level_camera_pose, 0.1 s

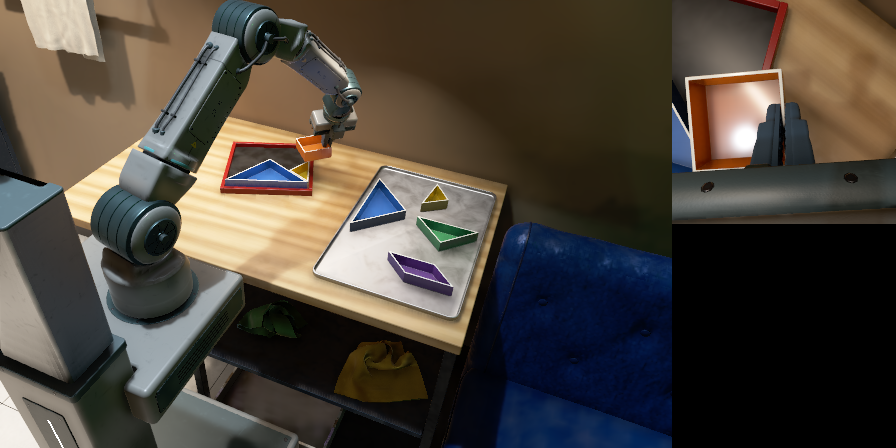R 5 731 1264, -16 89 43, 94 0 35, 3. Base. Camera 834, 3 63 78, 100 -4 0
R501683566484589543594500535003 B500500500

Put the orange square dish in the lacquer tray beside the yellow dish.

R491685571474589537582500557000
